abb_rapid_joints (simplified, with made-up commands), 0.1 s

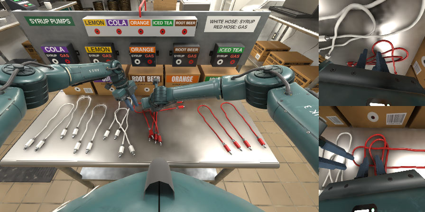R joints 85 8 -114 77 -128 40 -106, 584 53 37, 54 30 -79, 37 -93 -10, 20. L joints 86 19 -113 48 -53 72 -100, 570 129 45, -18 -33 -93, 87 -49 0, 26. Torso joints 351. Base. Head 0 46. Camera 110 0 520, 70 0 -72, 0 -100 0
T_ROB_R: MoveAbsJ [84.8,8.3,-114.3,76.8,-127.9,40.2,-105.6], v10, fine, tool0;
T_ROB_R: g_MoveTo 20.4;
T_ROB_L: MoveAbsJ [86.2,18.6,-113.1,48.2,-52.9,71.7,-99.6], v10, fine, tool0;
T_ROB_L: g_MoveTo 26.4;
Set_torso [350.8];
Set_base [0.0,0.0,0.0];
Set_head [-0.1,45.8];

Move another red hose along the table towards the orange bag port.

T_ROB_R: MoveAbsJ [82.9,6.1,-114.6,71.8,-127.4,38.1,-107.2], v200, fine, tool0;
T_ROB_L: MoveAbsJ [83.4,16.9,-112.9,45.2,-53.4,70.4,-101.0], v150, fine, tool0;
Set_head [-0.2,45.7];
